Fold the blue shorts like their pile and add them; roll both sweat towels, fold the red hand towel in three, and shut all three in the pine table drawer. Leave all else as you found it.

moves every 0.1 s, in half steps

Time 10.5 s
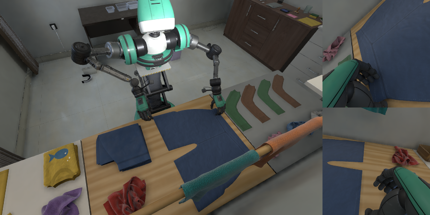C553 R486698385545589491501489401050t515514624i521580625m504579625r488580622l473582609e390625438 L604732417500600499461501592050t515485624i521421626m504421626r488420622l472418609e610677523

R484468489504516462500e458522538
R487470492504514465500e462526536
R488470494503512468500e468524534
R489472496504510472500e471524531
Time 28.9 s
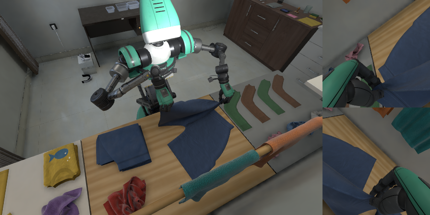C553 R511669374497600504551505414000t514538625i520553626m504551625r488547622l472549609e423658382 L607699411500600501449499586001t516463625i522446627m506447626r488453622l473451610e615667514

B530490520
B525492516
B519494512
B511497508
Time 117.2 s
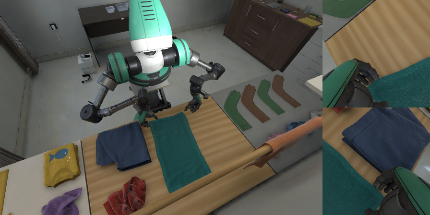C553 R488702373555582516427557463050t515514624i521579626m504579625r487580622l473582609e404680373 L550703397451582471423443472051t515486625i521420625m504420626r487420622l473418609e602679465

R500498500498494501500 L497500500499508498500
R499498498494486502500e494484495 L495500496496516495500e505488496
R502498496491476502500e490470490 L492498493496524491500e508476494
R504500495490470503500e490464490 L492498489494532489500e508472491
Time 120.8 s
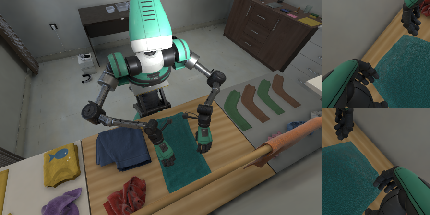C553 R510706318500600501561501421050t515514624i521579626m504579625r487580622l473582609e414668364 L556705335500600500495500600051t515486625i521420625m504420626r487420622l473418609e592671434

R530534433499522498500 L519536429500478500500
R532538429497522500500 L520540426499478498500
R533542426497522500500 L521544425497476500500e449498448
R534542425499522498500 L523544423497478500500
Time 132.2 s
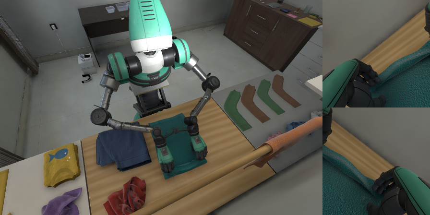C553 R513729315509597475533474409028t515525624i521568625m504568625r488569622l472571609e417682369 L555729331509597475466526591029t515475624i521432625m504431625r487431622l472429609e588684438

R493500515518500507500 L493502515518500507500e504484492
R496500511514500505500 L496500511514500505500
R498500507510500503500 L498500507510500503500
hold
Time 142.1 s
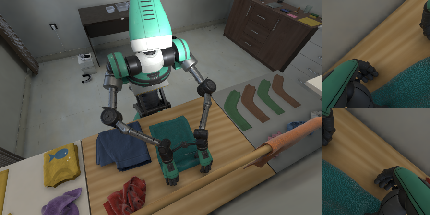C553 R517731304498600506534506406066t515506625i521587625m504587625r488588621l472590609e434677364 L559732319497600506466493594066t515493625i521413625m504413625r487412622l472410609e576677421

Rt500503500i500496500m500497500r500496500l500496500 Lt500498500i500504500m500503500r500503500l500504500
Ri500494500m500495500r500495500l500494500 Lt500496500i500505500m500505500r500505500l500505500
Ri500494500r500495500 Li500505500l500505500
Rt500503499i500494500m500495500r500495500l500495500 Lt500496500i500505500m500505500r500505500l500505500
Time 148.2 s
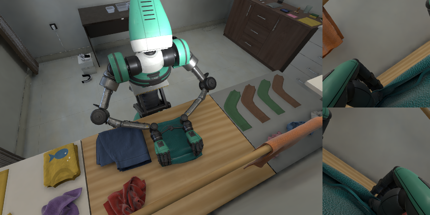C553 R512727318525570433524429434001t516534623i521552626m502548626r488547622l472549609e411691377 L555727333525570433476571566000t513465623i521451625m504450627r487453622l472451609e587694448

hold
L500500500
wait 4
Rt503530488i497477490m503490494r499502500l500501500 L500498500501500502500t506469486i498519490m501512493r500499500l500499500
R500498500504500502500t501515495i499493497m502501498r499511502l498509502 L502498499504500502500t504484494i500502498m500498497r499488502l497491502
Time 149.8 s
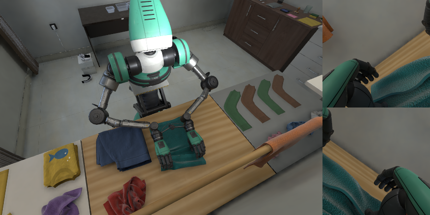C553 R512726319519584449529446421056t515512623i521584625m504583625r488583621l473586609e411687374 L555727333519584450471554579057t515488624i521416625m504416625r488416622l473414610e589690445

R498506501528500511500t500486500 L499500498527500510500t500506500
R500504500528500511500 L500498497527500510500
R500504500528500511500 L502496496528500511500e504474475
R500502497531500512500 L502496496531500512500
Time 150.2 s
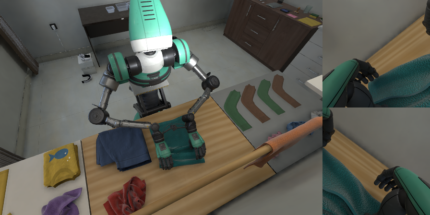C553 R512727319512594468532466412064t515504624i521584625m504584625r488584621l473586609e413684371 L554728333512594468467534588062t515493624i521416625m504416625r488416622l473414610e590686441

R501500494532500513500t500496500 L502494493533500511500t500498500
R502496493535500514500t499499500e526474481 L503494490534500512500t500497500
R503496490535500514500t499502501 L504496489535500514500t500496500
R504496489534500512500t500507501 L503496488535500514500
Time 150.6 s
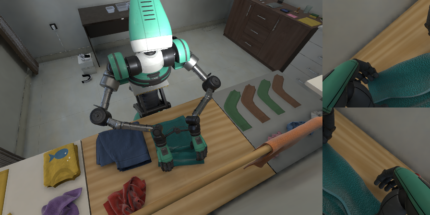C553 R512727319502600493534492406067t515501624i521584625m504584625r488584621l473586609e419679367 L555727333503600493465508593060t515491624i521416625m504416625r488416622l473414610e587681434

R503500488534500512500t500508500 L503500488535500514500
R505500486535500514500t500507500 L505502486535500514500
R505502486535500514500t500504500 L505502486535500514500
R504502489534500512500 L503502488534500512500
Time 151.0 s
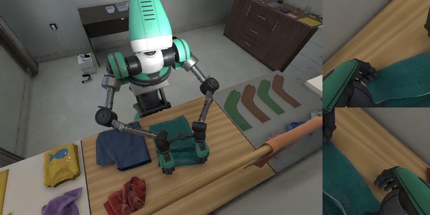C553 R512727317493598519534520408059t515509624i521584625m504584625r488584621l473586609e428677364 L555727331493598519466480592058t515490624i521416625m504416625r488416622l473414610e581677424

R504500489534500512500 L503504490533500511500
R501502492531500512500 L503504490530500510500
R502502493522500509500 L502504493523500508500
R502504496515500507500 L502506496516500505500
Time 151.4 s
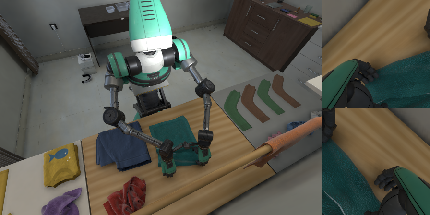C553 R513728316486591540531542415059t515510624i521584625m504584625r488584621l473586609e439674363 L556727329486591539468458585057t515490624i521418625m504417625r488416622l473414610e571672415

L500506500510500503500
L501506502
Ri501499501 Li500498500
L501506502500500500500i500497500
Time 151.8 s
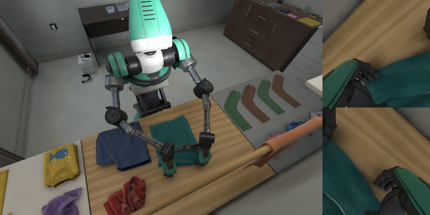C553 R513728316484589543531545416058t515510624i521583625m504584625r488584621l473586609e442674363 L556727329484589543469455584057t515490624i521418625m504417625r488416622l473414610e568671413

R500500500t500503500i500497500m500498500r500497500l500496500 Lt500497500i500502500m500502500r500503500l500501500
R500494500t500508500i500492500m500492500r500491500l500491500 L503500500t500492500i500505500m500508500r500508500l500507500
R500488500t500501500i499500500m500499500r500495500l500495500 L502494499t500490500m500510500r500510500l500510500
R500486500499504498500t501510499i500495500m500498500r500495500l500496500 L504492495498502501500t500496500i500505500m500505500r500505500
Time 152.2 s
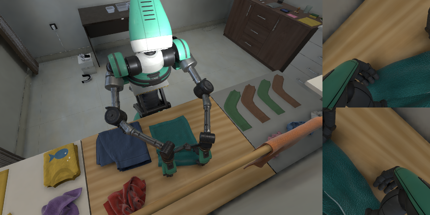C553 R513726316485589542530545416050t515514624i521579626m504580625r488577621l473579609e441673363 L556726329484589543470454584043t515482624i521423625m504425625r488425622l473423610e568671413

R498490501498510497500t500501500m500498500l500498500 L504490489496504501500t500497500i500505500m500504500r500504500l500503500
R500494503496516495500t500504500i500495500m500495500r500496500l500496500 L508494484494506502500t500501500i500501500m500500501r500504500l500503500
R501498504495518494500t500503500i500495500m500495500 L509498481491508502500t500492499i500503500m500502500r500505500l500504500
R501500504494520495500t500504500m500495500e482502499 L513500481491510502500t500499500r499500500l500500499
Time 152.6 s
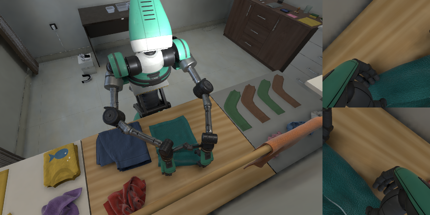C553 R513726317493591541522542412040t515519624i521573626m504575625r488574621l473576609e438674363 L557726325485591539475458587037t515479624i521426625m504427625r488429622l473427610e567670412

R502498503494520495500t500508499i500495499m500498500l500499500 L513500481491510502500t500496500i500503500m500502500r500502500l500502500
R502498503492522493500t501520496i500490498m500495499 L512500479492510503500t501489498i500507499m500505499r500504500l500504500
R502500506494520492500t500502500i500499500m500499500 L510502483491510504500t500501500i501500500m500500501r500499500l500499500
R501502504495518494500t500494501i500503501 L506502488490508503500t500503500i500499500m500499500
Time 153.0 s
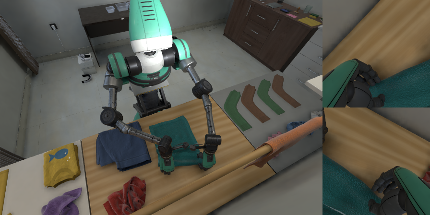C553 R514725317503593537510536407024t516530623i521568625m504571625r488573621l473575609e435675364 L560726321486593535482463591029t515474624i521430625m504430625r487430622l473428609e565669411

R499504506496516495500t499489502i500506501 L505504494491506502500
R499508506498510497500 L502510499496504501500
R498514504 L500516503i500499500
R498516504 L498516504
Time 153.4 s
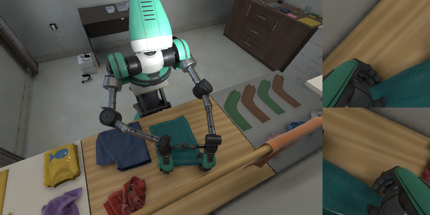C553 R514727318507594535505534406035t515522624i521572625m504572625r488573621l473575609e433677364 L560728321486594532485466593035t515479624i521428625m504428625r487428622l473425609e566670412

R500514503 L500512503
L500506503
hold
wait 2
R498500501t500505500i500495500m500496500r500496500l500495500 L500500500t500496500i500504500m500505500r500505500l500505500
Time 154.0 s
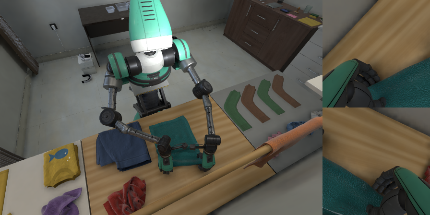C553 R514729318507593535505535406035t515522624i521572625m504572625r488573621l473575609e433678364 L560730321486594532485466593036t515479624i521428625m504428625r487428622l473425609e567671413

R498502501 L500502500
Rt500505500i500495500m500496500r500496500l500495500 Li500504500m500505500r500505500l500505500
R500502500t500504500i500495500m500496500r500496500l500495500 L500502500t500497500i500504500m500505500r500506500l500505500
R500502500t500504500i500495500m500496500r500496500l500495500 L500502500t500497500i500504500m500505500r500506500l500505500
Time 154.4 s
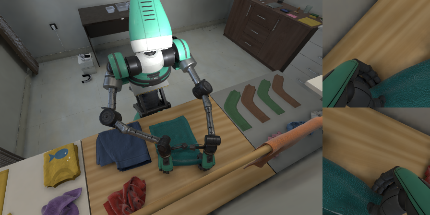C553 R514730318507593535505535406025t515527624i521566625m504567625r488569621l472569609e433678365 L560730321486594532485466593027t515475624i521432625m504434625r487434622l473431609e566671412

R500502500t500504500i500495500m500496500r500496500l500495500 Li500504500m500505500r500506500l500505500
R500502500t500504500i500495500m500496500r500496500l500495500 L500502500t500497500i500504500m500505500r500506500l500505500
Rt500504500i500495500m500496500r500496500l500495500 Lt500497500i500504500m500505500r500506500l500505500
R501502502t500504500i500495500m500496500r500496500l500495500 L498502501t500496500i500504500m500505500r500506500l500505500
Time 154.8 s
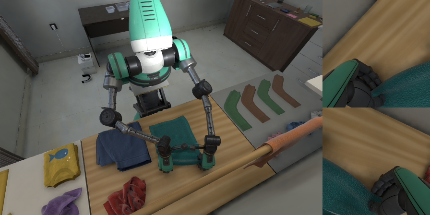C553 R514730318507593535505535406015t515532624i521560626m504562625r488564621l472563609e433678365 L560731321486594532485466593018t515472624i521437625m504440625r487441622l473438609e566671412

Rt500504500i500494500m500496500r500496500l500495500 L498502501t500496500i500505500m500505500r500506500l500505500
R498502501t500504500i500494500m500496500r500496500l500495500 Lt500496500i500505500m500506500r500506500l500505500
Rt500505500i500494500m500495500r500496500l500495500 Lt499496500i500505500m500506500r500506500l500505500
R500500500t500505500i500493499m500495500r500496500l500495500 Lt499495500i500506500m500506499r500506499l500505500
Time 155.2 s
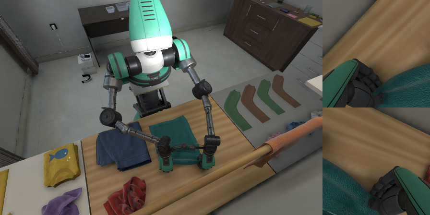C553 R514731318507593535505535406006t515535625i521555626m504557625r488559621l472556609e433678365 L560731321486594532485466593011t516469625i521441626m504445626r487449622l473444609e566672412

Rt500506499i500493498m500495500r500496500l501495500 Lt499494500i500507500m500507499l500505500
Rt500507499i500492498m500495500r500496500l501495500 Lt500498500i500508499m500507499l500505500
Rt500503499i500497499m500495500r500495500l501495500 Li500510498l500504500
Rm500494500r500495500l500497500 Lt500489497m501505497
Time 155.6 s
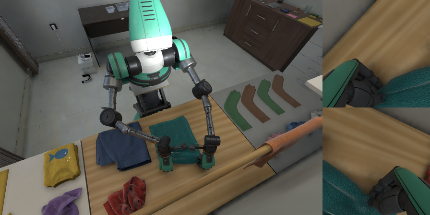C553 R514730318507593535505535406002t516535626i522552626m504552626r488554621l473550609e433678365 L560731321486594532485466593008t516471626i521446627m503450627r487452621l472450609e566672412

Rm500494499r500495500 Lt501474492i499513495m501507496
Rt501519494i499491497m500497498r500495500 Lt503462484i498519491m501510494
Rt503533487i498485493m501495495 Lt503461481i497520490m501512493
Rt504542480i497479490m501492494 Lt503463482
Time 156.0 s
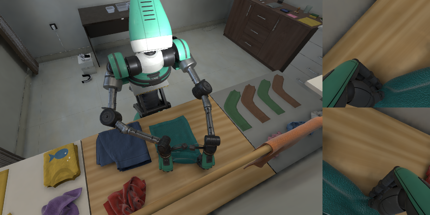C553 R514730318507593535505535406000t516535625i522550626m504550625r487548622l472549609e433678365 L560731321486594532485466593001t516465625i520448626m503450626r487453621l473451609e566672412

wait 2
Lt503463482i497521490
hold
Rt504540480
R500498497497500500500 L503498500497500500500i497522490
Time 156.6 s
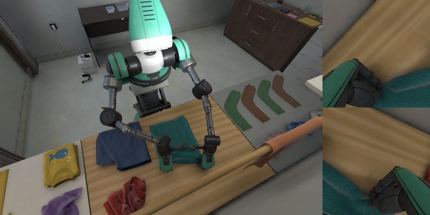C553 R514730318507593535505535406000t516537625i522551626m504550625r487547622l472549609e433678365 L560731321486594532485466593001t517464625i522447626m503450626r487453621l473451609e566672412

R504494492493494500500 L504494499494496499500e521500512
R511490484487488499500 L507488500489492498500
R517484475480484497500 L512484499482490496500m502513494
R522484469478482497500 L514484499479488495500
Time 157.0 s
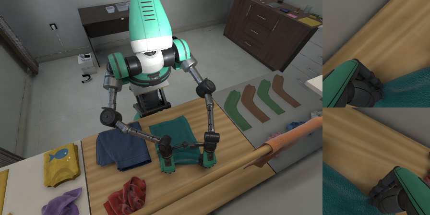C553 R516728314505597525514524404000t515537625i522552626m504550625r488547622l472549609e433677364 L562729321487597522478476595001t516464625i522448626m501450626r487453621l473451609e573673416

R524488465479482495500 L515486497479488495500
R527492463481482494500 L518490491479490495500t503462481i497523489m504513493
R528494457481484494500 L522496489482490496500
R526494458481486494500e518490497 L521496487484490495500
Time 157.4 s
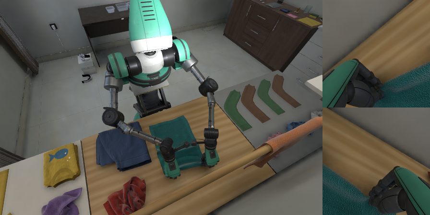C553 R522727305506599512527510404000t515538625i522552626m504550625r488547622l472549609e437677364 L566727318489599507470490595000t516464625i521447626m501450627r487453621l473451609e579675422

R522494466481486494500 L519496489484490495500t504463482
R513490481481488494500 L512490496481492494500
R503482500477492492500 L504480509477494492500
R495472516476496491500 L496470518476498491500
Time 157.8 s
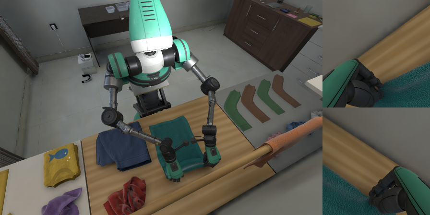C553 R525724301510599497534494406000t515538625i522552626m504550625r488547622l472549609e436676364 L568724317494599491465506594000t516464625i521447626m501450627r487453621l473451609e583677426

R490466530474498489500 L491468529474500489500
R486470535473500490500 L488470534473500490500
R484480536472500489500 L487480537471500491500
R486488535472500489500 L487488537470500490500
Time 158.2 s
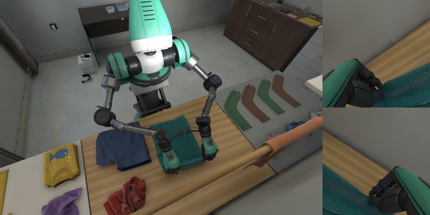C553 R522718308518596477533472410000t515538625i522552626m504551625r488547622l472549609e424678366 L566719324501596471467527590000t516463624i521447627m501450627r487453621l473451609e590681437

R486494538472500489500 L487494537472500489500
R486500538472500489500e463518517 L487500537472500489500e516520548
R486508535470500490500e467520519 L489508536470500490500
R486516535470500490500e474526522 L489516536470500490500
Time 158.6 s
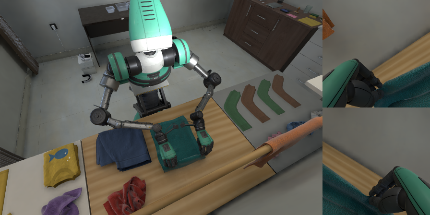C553 R520718314525587457530451418000t515539625i522552626m504551625r488547622l472549609e416683369 L563719331509587451470549582000t516463624i521446627m501449627r487453621l473451609e593686448

R486522535472500489500 L489522536470500490500
R486524535473500490500 L488524534473500490500
R486526535477500492500 L488526534476498491500
R488526534480500493500 L489526533480498493500
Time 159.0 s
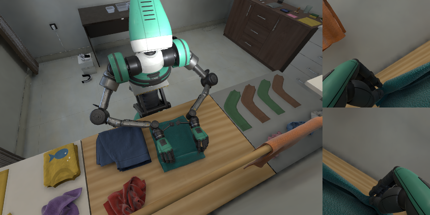C553 R517723321530576442526435429000t515539625i522552626m504551625r488547622l472549609e412689375 L561724337514575436474565571000t516462624i521446627m501449627r487453621l473451609e592693457

R490524530485500493500 L490524530485500493500
R491522524489500496500 L492520523489500496500
R492516516490500497500 L493516518492500496500
R494512509 L497512512
